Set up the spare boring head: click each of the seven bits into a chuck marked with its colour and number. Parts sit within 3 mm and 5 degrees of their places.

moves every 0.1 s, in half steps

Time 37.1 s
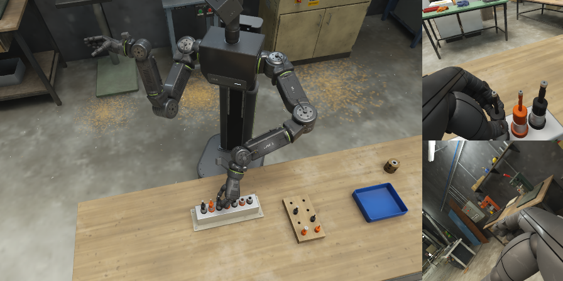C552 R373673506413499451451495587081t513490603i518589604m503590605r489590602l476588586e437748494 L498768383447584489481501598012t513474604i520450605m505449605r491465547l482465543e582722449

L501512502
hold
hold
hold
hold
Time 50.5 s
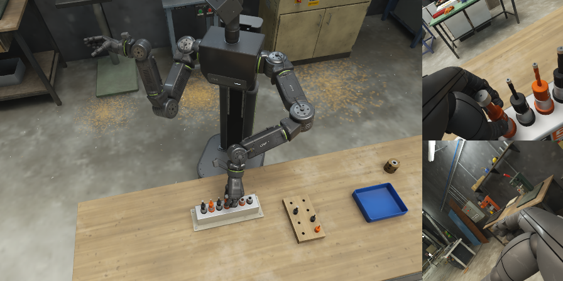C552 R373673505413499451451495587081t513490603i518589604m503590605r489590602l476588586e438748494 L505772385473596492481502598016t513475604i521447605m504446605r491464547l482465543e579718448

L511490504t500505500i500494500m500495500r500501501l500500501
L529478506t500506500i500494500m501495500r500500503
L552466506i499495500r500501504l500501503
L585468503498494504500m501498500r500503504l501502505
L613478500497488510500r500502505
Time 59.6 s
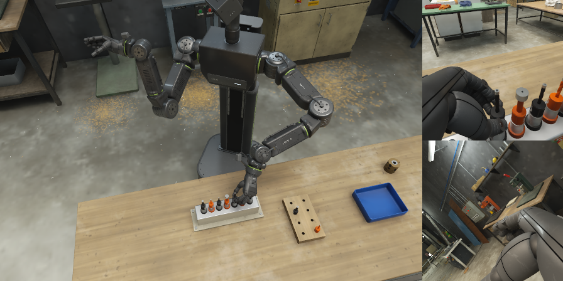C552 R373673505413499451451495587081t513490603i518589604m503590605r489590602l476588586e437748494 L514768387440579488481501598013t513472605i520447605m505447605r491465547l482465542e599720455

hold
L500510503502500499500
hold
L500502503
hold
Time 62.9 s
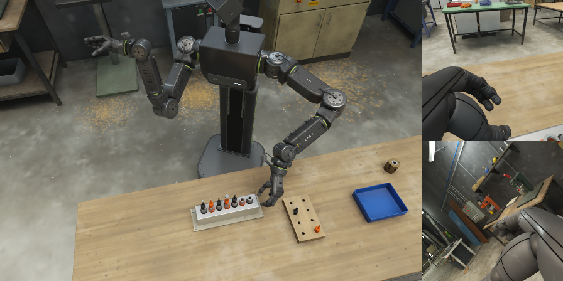C552 R373673505413499451451495587081t513490603i518589604m503590605r489590602l476588586e437748494 L542766383441578480469500595028t513481605i520441605m505441605r491466555l482467549e615718466

L628508474498472501500
L628508474498470501500
L627508472498470501500
L627508472498470501500
L625508473500472503500
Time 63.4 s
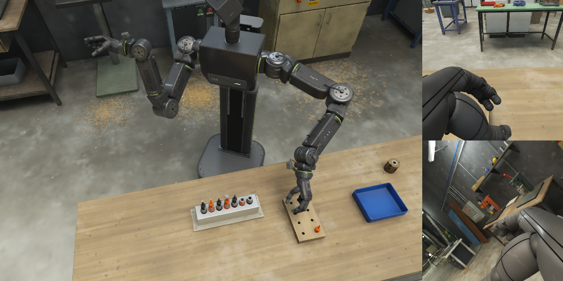C552 R373673505413499451451495587081t513490603i518589604m503590605r489590602l476588586e437748494 L570768377446577467449501586028t513481605i520441605m505441605r491466555l482467550e622718473

L625510473500472503500
L626514475500474500500
L619516475500476500500
L600516480500482500500
L575514483497488500500
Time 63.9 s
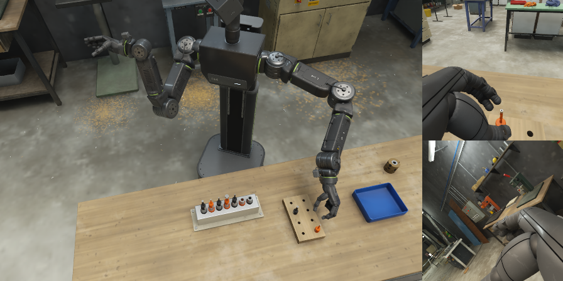C552 R373673505413499451451495587081t513490603i518589604m503590605r489590602l476588586e437748494 L596772371451577458434499575028t513481605i520441605m505441605r491466555l482467550e625719477

L544508492497492500500
L520504497
hold
L500498503
hold
hold
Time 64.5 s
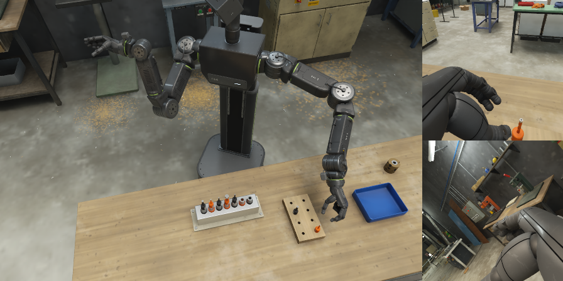C552 R373673505413499451451495587081t513490603i518589604m503590605r489590602l476588586e437748494 L602773369453576456432500573028t513481605i520441605m505441605r491466555l482467550e625720477

hold
hold
L497498502
hold
hold
L497496502
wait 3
L490512497e489498486
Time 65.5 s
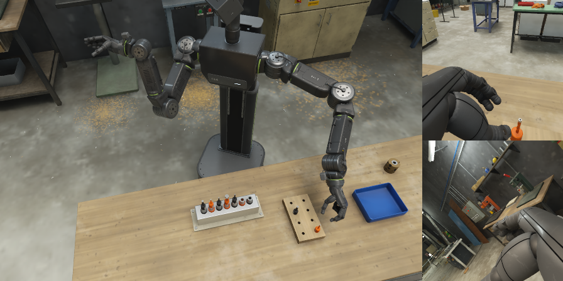C552 R373673505413499451451495587081t513490603i518589604m503590605r489590602l476588586e437748494 L601773369453576456432500573028t513481605i520441605m505441605r491466555l482467550e625720477

L482528489
L472546479
L467558472
L469562476
L477558482500500500500t499496500i500503500m500502500
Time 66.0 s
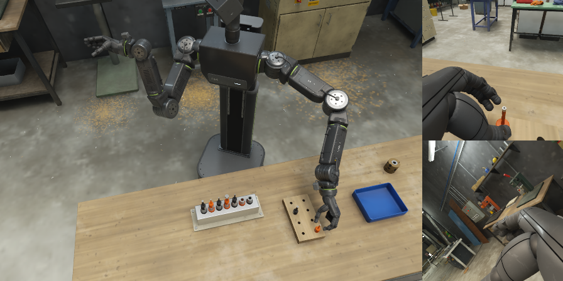C552 R373673505413499451451495587081t513490603i518589604m503590605r489590602l476588586e437748494 L596784364453576456432500573028t513481605i520441605m505441605r491466555l482467550e619723470

L487548492t499494500i500505500m500504500
L493536500m500504500
L498522504t500495500i500505500m500504500
Lt500495500i500505500m500504500
Lt500495500i500505500m500504500
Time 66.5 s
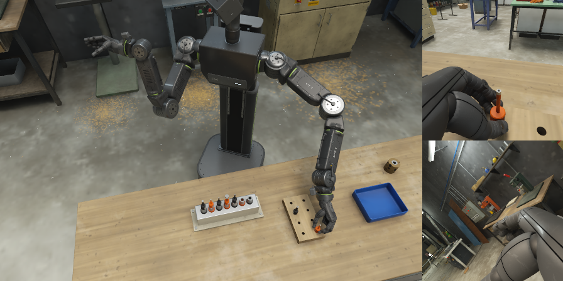C552 R373673505413499451451495587081t513490603i518589604m503590605r489590602l476588586e437748494 L595791363453576456432500573015t513474605i520447606m505446605r491466555l482467550e615727467

Lt500500499i500501500m500504501
Lt500494498i499503499m500501499
Lt501488496i499505498m500503498r500500498l500500498
Lt502482494i499507497m500505496
Lt502484495r500500497l501500498
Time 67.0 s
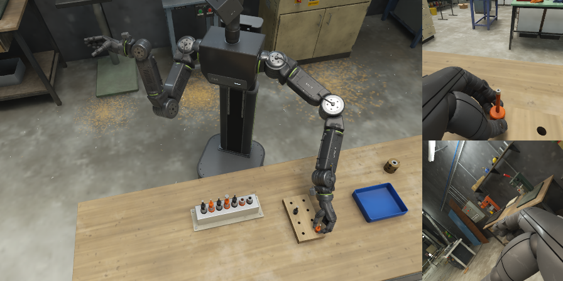C552 R373673505413499451451495587081t513490603i518589604m503590605r489590602l476588586e437748494 L595791363453576456432500573013t513473604i520448605m506447604r491466554l482467548e615727467

L500488503l501499498
L500474503i498508498m499506498r500500498
L497454502r500500498l500500498
L495436504
L476424511500504500500r500500498l500500498
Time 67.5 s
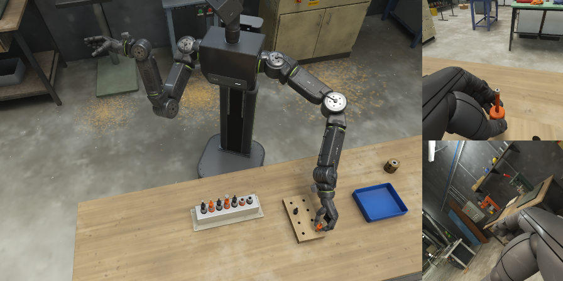C552 R373673505413499451451495587081t513490603i518589604m503590605r489590602l476588586e437748494 L594783363453576456432500573013t513472604i520448606m505447605r492466551l482467546e617724468

L447422522500508500500e516468508
L417432533500516500500r500500498l500499498
L396446538500520500500
L386458541500524500500
L382464543500528500500r500499498l500499499
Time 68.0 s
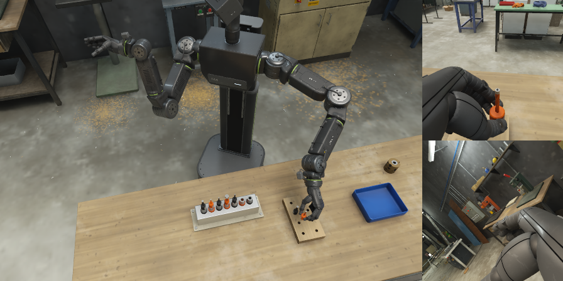C552 R373673505413499451451495587081t513490603i518589604m503590605r489590602l476588586e437748494 L575771370448577462441500581013t513472604i520448606m505447605r492466549l482466544e620719470

L382468543500530500500
L382470543500532500500e485488484
L381470542500532500500
L380470543502532499500
L380472543502530499500t501486495r500499499
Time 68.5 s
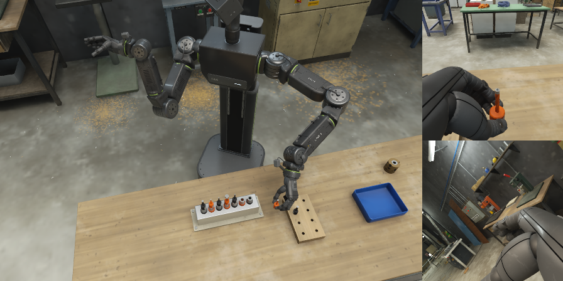C552 R373673505413499451451495587081t513490603i518589604m503590605r489590602l476588586e437748494 L550765379441577475461500592013t513472604i520448606m505447605r492465547l482465543e617718468

L380476543500530500500
L382482543500528500500
L387492543500524500500e456496465
L402500536500520500500
L424506529500514500500
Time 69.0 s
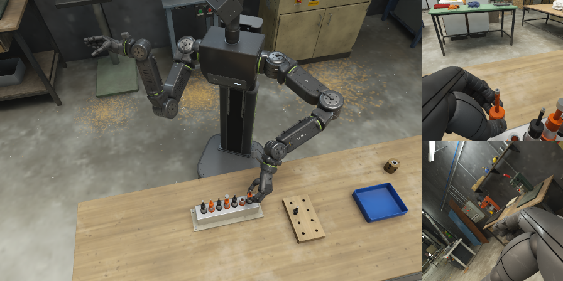C552 R373673505413499451451495587081t513490603i518589604m503590605r489590602l476588586e437748494 L526763387438577486479500598013t512472604i520448606m505447605r492464547l482465543e609717461

L450508520500508500500
L474504512500504500500
hold
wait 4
L501500502
L503500500
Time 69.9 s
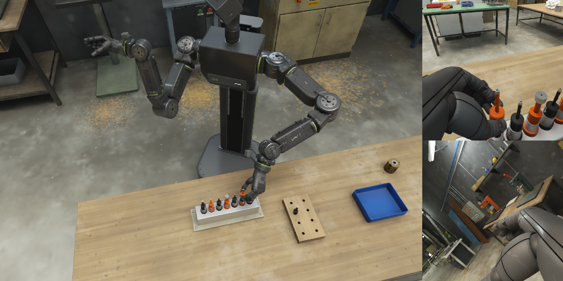C552 R373673505413499451451495587081t513490603i518589604m503590605r489590602l476588586e437748494 L521764389438578488481500598013t512472604i520448606m505447605r492464547l482465543e606718459

hold
hold
hold
L499502506
L498506507497500500500
L498512507
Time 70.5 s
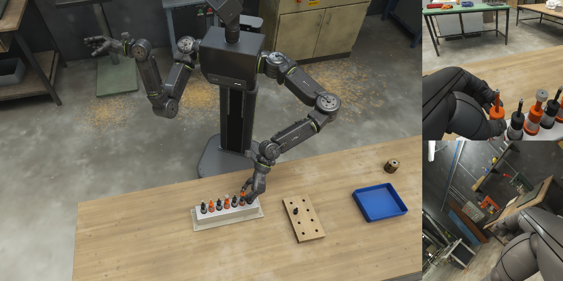C552 R373673505413499451451495587081t513490603i518589604m503590605r489590602l476588586e437748494 L521765389438578488481501598013t512472604i520448606m505447605r492464547l482465543e606718459

L498516504
L500518503
L500518503
L500518503
L498514501
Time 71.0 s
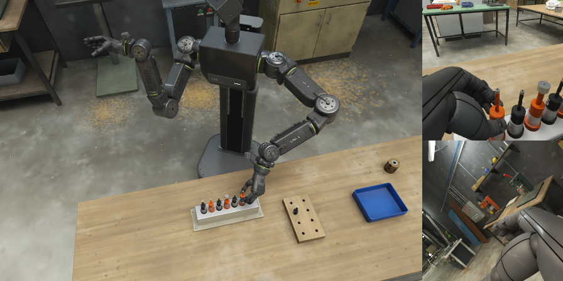C552 R373673506413499451451495587081t513490603i518589604m503590605r489590602l476588586e437748494 L521768389438577487481501598013t512472604i520448606m505447605r492464547l482465543e606720459

L498512501
hold
hold
Lt501487496i499509497
hold
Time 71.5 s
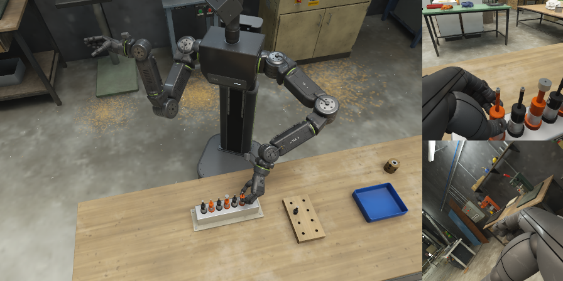C552 R373673505413499451451495587081t513490603i518589604m503590605r489590602l476588586e437748494 L521770389438577487481501598013t513472604i520448606m505447605r492464547l482465543e606721459

hold
L500508503t502480492i498512495m500509496
L500514503t502477491i498513495m500510496
L498520504i498513495m500510496
L497526502
